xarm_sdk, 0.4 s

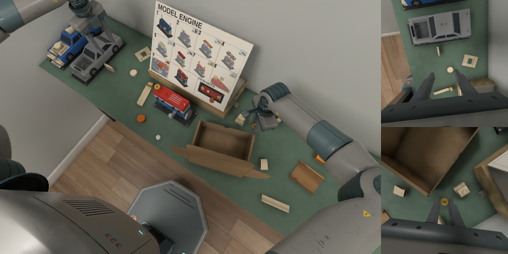R 640 -203 888, 0 0 -100, 75 66 0, 23. L 607 515 1042, 0 0 -100, 100 -8 0, 64. Base. Camera 270 -159 1698, 27 23 -94, 50 -86 -7
right.set_servo_cartesian([639.7, -203.1, 888.0, -180.0, 0.2, 131.2])
right.set_gripper_position(155)
left.set_servo_cartesian([607.3, 515.2, 1042.0, 179.9, 0.2, 85.6])
left.set_gripper_position(426)
base.move(0.0, 0.0, 0.0)

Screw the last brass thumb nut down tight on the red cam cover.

right.set_servo_cartesian([613.1, -119.0, 961.4, -179.8, -0.3, 163.3])
right.set_gripper_position(0)
left.set_servo_cartesian([607.1, 515.4, 1042.1, 179.9, 0.1, 85.6])
base.move(0.0, -0.1, 0.0)
